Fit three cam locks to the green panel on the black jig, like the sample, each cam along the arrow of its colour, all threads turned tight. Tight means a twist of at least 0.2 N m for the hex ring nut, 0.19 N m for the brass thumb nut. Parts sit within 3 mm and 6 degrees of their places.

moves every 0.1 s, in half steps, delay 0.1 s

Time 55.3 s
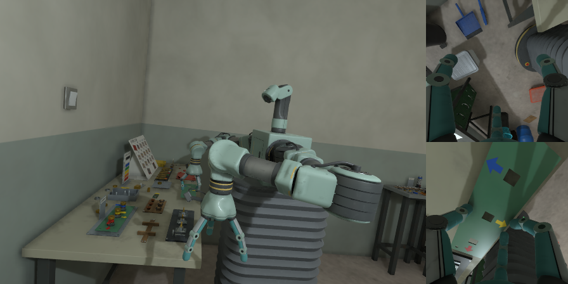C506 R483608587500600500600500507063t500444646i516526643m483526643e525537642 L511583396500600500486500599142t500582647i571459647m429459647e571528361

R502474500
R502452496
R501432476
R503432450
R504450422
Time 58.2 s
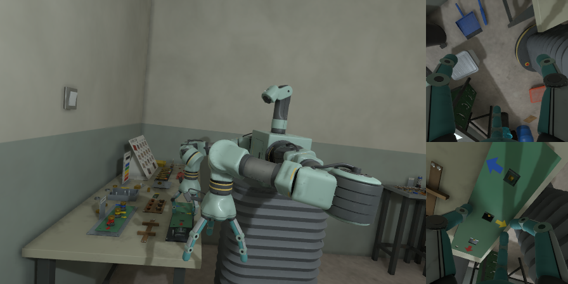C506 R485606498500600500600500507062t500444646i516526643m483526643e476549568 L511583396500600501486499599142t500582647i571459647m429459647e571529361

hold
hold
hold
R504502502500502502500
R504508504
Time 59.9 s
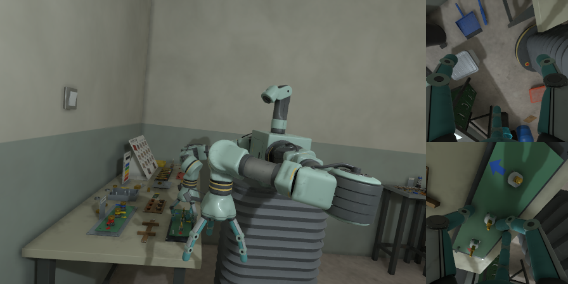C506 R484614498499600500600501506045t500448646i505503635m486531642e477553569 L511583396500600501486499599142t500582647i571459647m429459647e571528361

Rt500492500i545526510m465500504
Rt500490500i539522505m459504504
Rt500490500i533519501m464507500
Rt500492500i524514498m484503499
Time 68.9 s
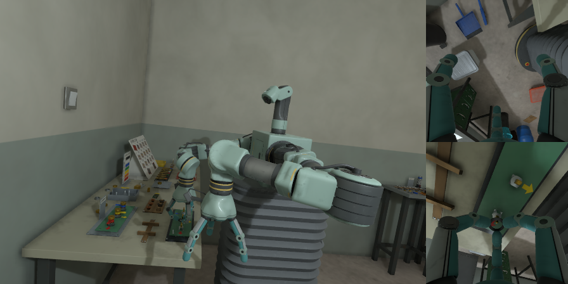C506 R481608479500600500600500499023t500479633i517510632m484509633e476549550 L511583396500600501486499599142t500582647i571459647m429459647e571529361

R502530502
R502524502
R502520502
R502516502
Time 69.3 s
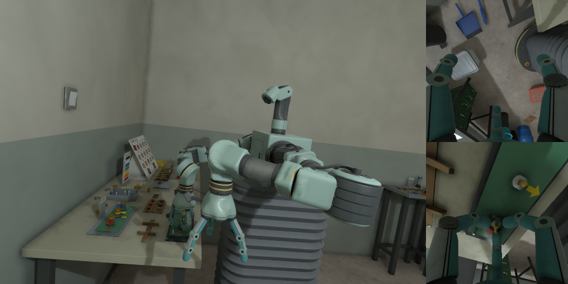C506 R482614479500600500600500499023t500479632i517510632m484509633e477554550 L511583396500600501486499599142t500582647i571459647m429459647e571529361

R502510502
hold
hold
R502498502
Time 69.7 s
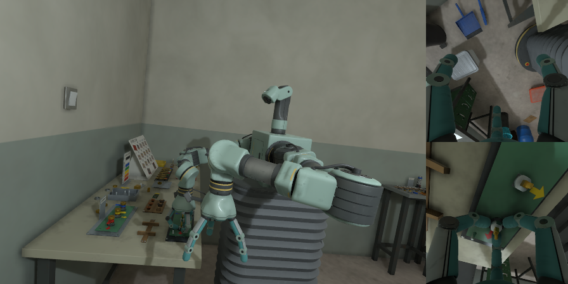C506 R482617479500600500600500499023t500479632i517510632m484508632e478555550 L511583396500600501486499599142t500582647i571459647m429459647e571529361

hold
Rt500502499i498498499m501499499
Rt500501500i499499500m500499500
Rt500499500i501500500m499500500
Rt500497500i502501500m498501500
Rt500496500i504502500m497502500
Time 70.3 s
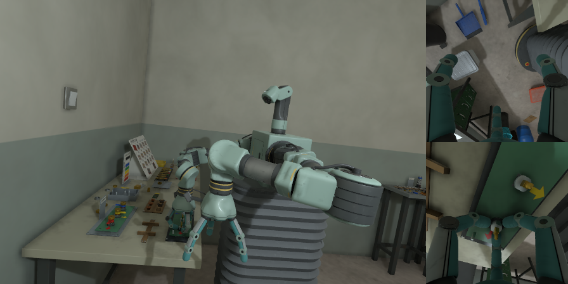C506 R482617479500600500600500499023t500479633i517509633m484508632e478555550 L511583396500600501486499599142t500582647i571459647m429459647e571529361

Rt500494500i506504500m493505500
hold
Rm496503500
Ri501501500
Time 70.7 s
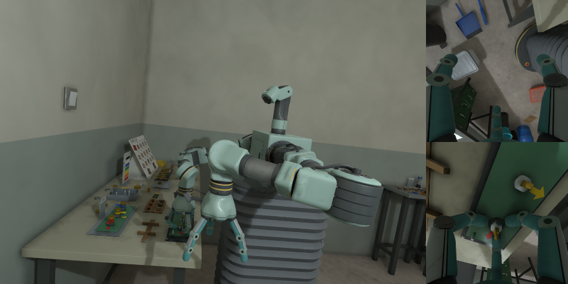C506 R482617479500600500600500499035t500473632i522512632m478512632e478555550 L511583396500600501486499599142t500582647i571459647m429459647e571529361

Rt500501500
R502494502t500501500
R502480502
R502458502500498500500
R497428508500496500500
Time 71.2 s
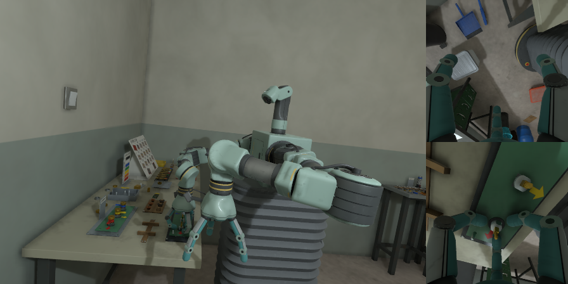C506 R482616479500600500600500499037t500473633i523513632m477513632e478555550 L511583396500600501486499599142t500582647i571459647m429459647e571529361

R492408519500490500500
R474422554500484500500
R458450590500478500500
R445478617500474500500
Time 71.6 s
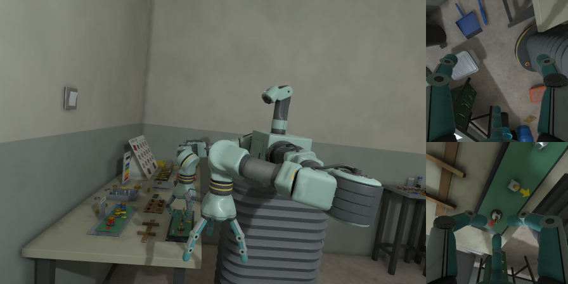C506 R480603482500600500600500504037t500473632i523513632m477513632e475545553 L511583396500600501486499599142t500582647i571459647m429459647e571529361

R440492626498472500500
R440496626500472500500e510484616
R440498624500472500500e516488610
R440498622500472500500
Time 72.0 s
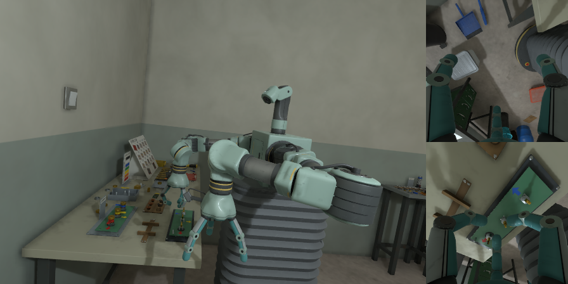C506 R468601507500600500597500523037t500473632i523513632m477513632e476539579 L511583396500600500486500599142t500582647i571459647m429459647e571529361

R440498624500470500500
R440498626500470500500
R438496626500472500500
R438498624500472500500
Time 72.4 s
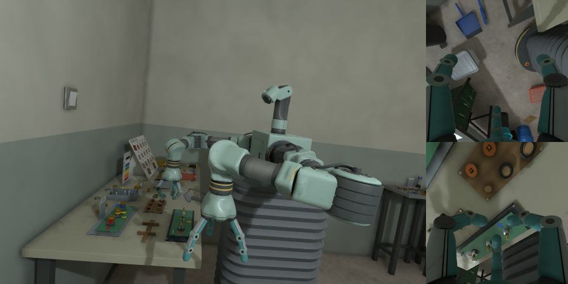C506 R459600526500600500592500538037t500473632i523513632m477513632e480537593 L511583396500600501486499599142t500582647i571459647m429459647e571529361

R441502620500472500500
R451518603500474500500
R463536582502478500500
R479546548502486500500
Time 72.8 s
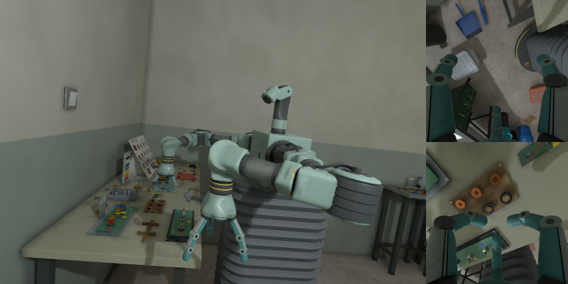C506 R449601547500600499585500553037t500473632i523513632m477513632e486534607 L511583396500600500486499599142t500582647i571459647m429459647e571529361

R491542523
R499526506500498502500
hold
hold
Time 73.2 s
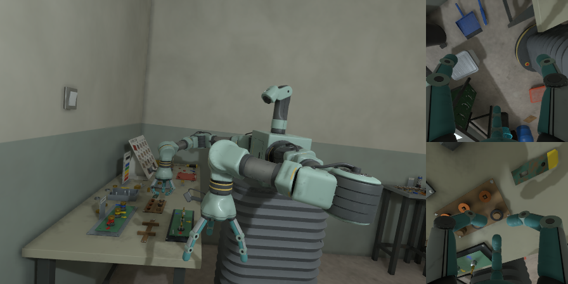C506 R446609553500600500581500558037t500473632i523513632m477513632e488537609 L511583396500600500486500599142t500582647i571459647m429459647e571529361

hold
R502518502
R502538500
R502548500
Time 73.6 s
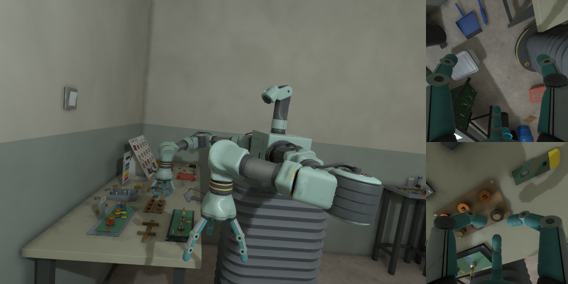C506 R446610553500600500581500558037t500473633i523513632m477513632e488538609 L511583396500600500486499599142t500582647i571459647m429459647e571529361

R502540500
R502524502
hold
hold
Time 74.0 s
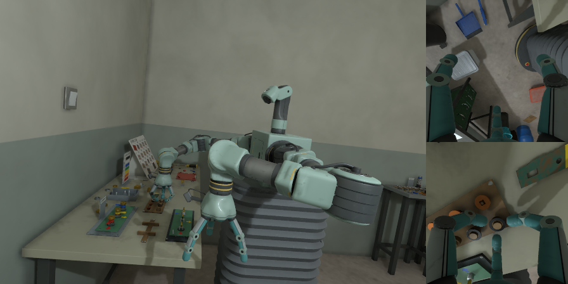C506 R446618553500600500581500558037t500473633i523513632m477513632e488542608 L511583396500600500486500599142t500582647i571459647m429459647e571529361

hold
Rt500504500i497498500m504498500
Rt500505500i496498500
Ri496498500m504498500
Rt500503500i496498500m504498500
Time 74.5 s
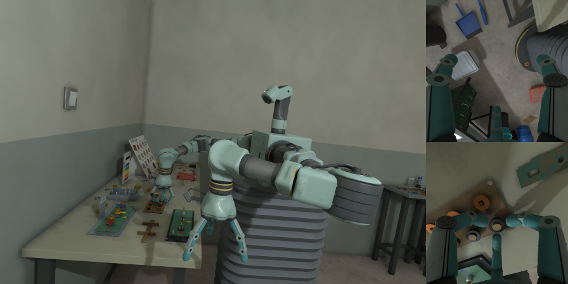C506 R446618553500600500581500558032t500476632i521512632m479512632e488543608 L511583396500600500486500599142t500582647i571459647m429459647e571529361

Rt500503500i496498500m504498500
Rt500503500i496498500m504498500
Rt500499500i500499500m501500500
Rt500500499i497498498m503499498
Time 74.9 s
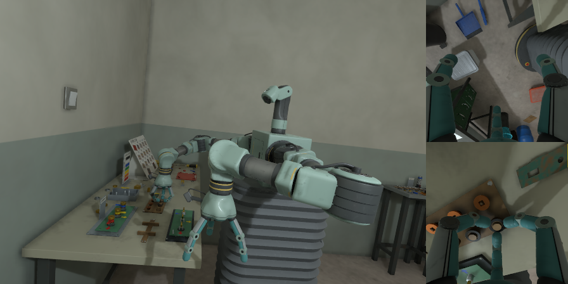C506 R446618553500600500581500558024t500480633i518510633m483510633e488543608 L511583396500600501486499599142t500582647i571459647m429459647e571529361

R502496502t500502498i496497497m504498497
R502480502
R502458500500498500500t500503499i495498498m504497498
R509428495500494500500
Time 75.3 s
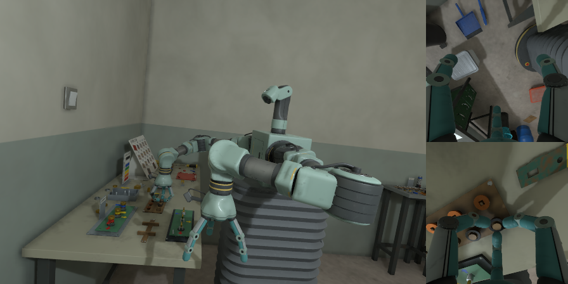C506 R446617553500600500581500558024t500479632i517510632m483510632e488542608 L511583396500600500486500599142t500582647i571459647m429459647e571529361

R518412484500488500500
R543424458500478500500t500503498i497497498m505498498
R570452431500468500500
R588482409500462500500
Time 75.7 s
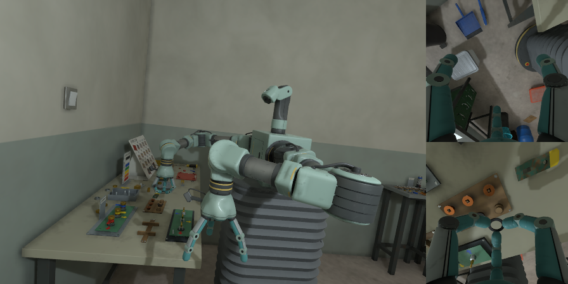C506 R448604550500600500577500563023t500479633i516510632m483509632e487534608 L511583396500600500486500599142t500582647i571459647m429459647e571529361

R595492404500460500500
R595498402500462498500
R595498404500462498500
R586502413498466498500
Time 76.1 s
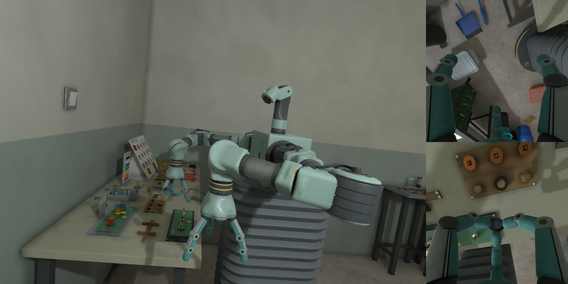C506 R464602533500600500560500580023t500479632i516510632m483509633e483533600 L511583396500600501486499599142t500582647i571459647m429459647e571529361

R574506426498468500500
R552516449498478500500
R531522471500486500500
R515520490
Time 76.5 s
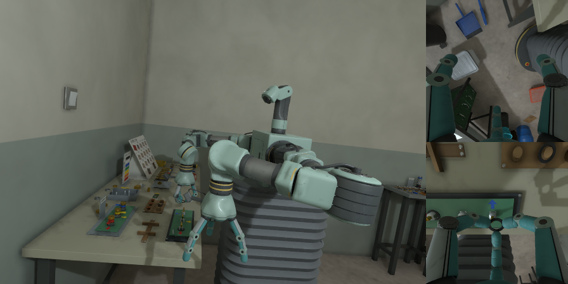C506 R477603518500600500543500590023t500479632i516510632m483509633e478535589 L511583396500600501486499599142t500582647i571459647m429459647e571529361

Ri497496498m506499497
hold
hold
R502512502
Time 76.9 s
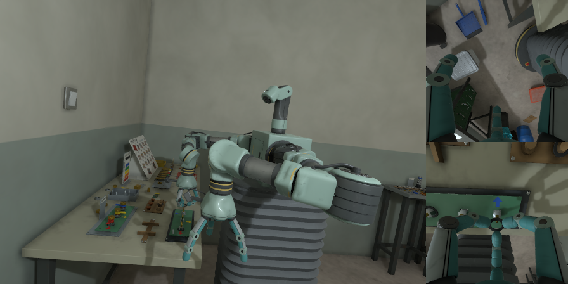C506 R479606517500600500541500591023t500479632i517509633m484509633e478537587 L511583396500600500486500599142t500582647i571459647m429459647e571529361

R502528504
R501540506
R502538504
R502530504
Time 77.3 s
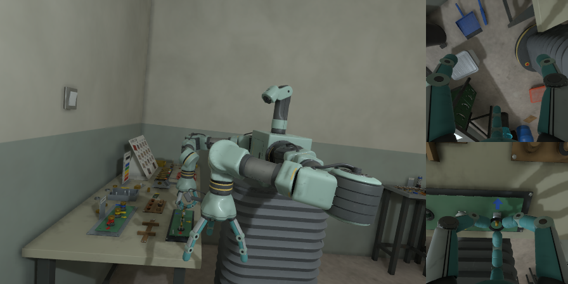C506 R479610517500600500541500591023t500479632i517509633m484510632e478540587 L511583396500600501486499599142t500582647i571459647m429459647e571529361

R502524500
R502518500
R502516502
R502510502m504497497
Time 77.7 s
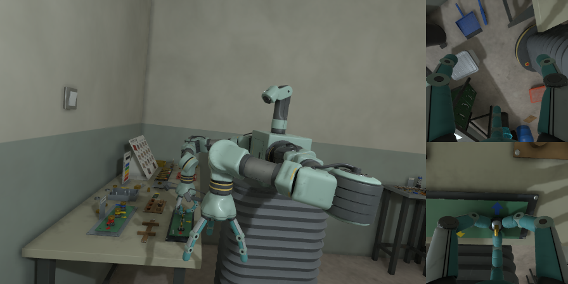C506 R479616517500600500541500591023t500479632i517509633m484510632e479543586 L511583396500600501486499599142t500582647i571459647m429459647e571529361

hold
hold
hold
Rt500502500i498499499m502499499
Rt500501500i499500500m501500500
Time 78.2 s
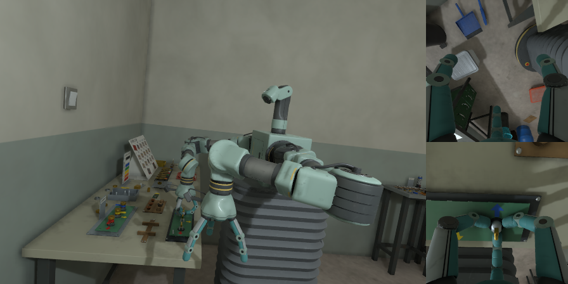C506 R479617517500600500541500591023t500479632i517509633m484510632e479544586 L511583396500600500486500599142t500582647i571459647m429459647e571529361

Rt500498500i501501500m499501500
Rt500497500i503501500m497502500
Rt500495500i504502500m496502500
Rt500495500i506504500m493503500
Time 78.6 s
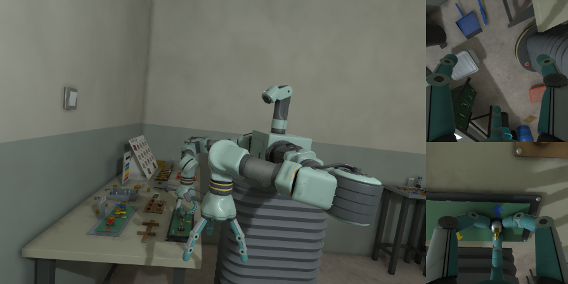C506 R479617517500600500541500591025t500477633i518510633m483510633e479544586 L511583396500600501486499599142t500582647i571459647m429459647e571529361

R502498502t500497500
hold
hold
hold
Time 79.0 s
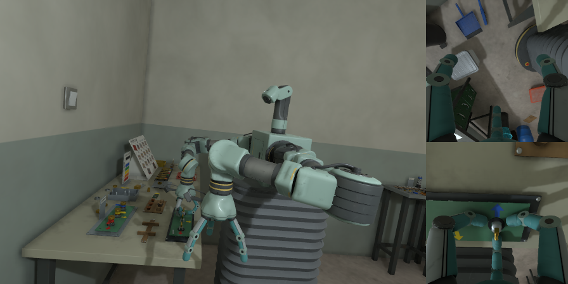C506 R479617517500600500541500591037t500473633i523513632m477513633e479544586 L511583396500600501486499599142t500582647i571459647m429459647e571529361

R502488502
R502468502
R493442507
R480420516
R454422535
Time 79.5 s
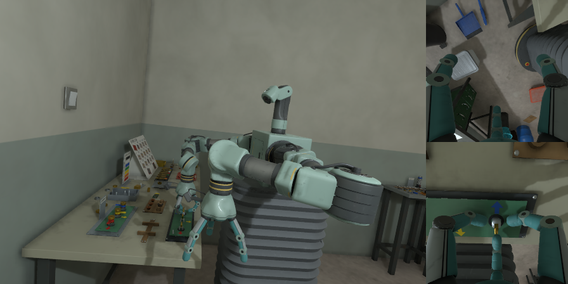C506 R479613518500600500541500591038t500473633i523513633m477513633e478541587 L511583396500600501486499599142t500582647i571459647m429459647e571529361

R424448556
R397478573
R385494580
R389504578
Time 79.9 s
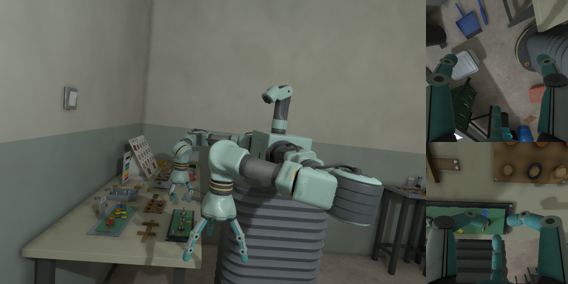C506 R464603528500600500541500591038t500473633i523513633m477513633e481532596 L511583396500600501486499599142t500582647i571459647m429459647e571529361

R400514572
R428526555
R458534532
R484530514
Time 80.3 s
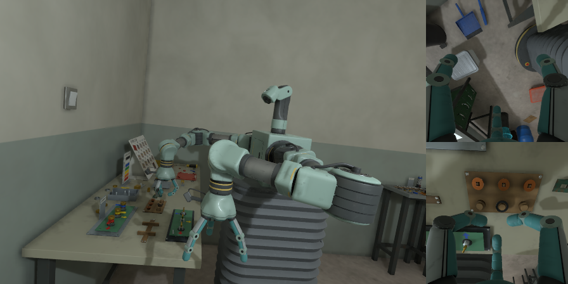C506 R449605539501600500541500591038t500473633i523513633m477513633e482532599 L511583396500600500486500599142t500582647i571459647m429459647e571529361

R498518504
R502506502
hold
hold
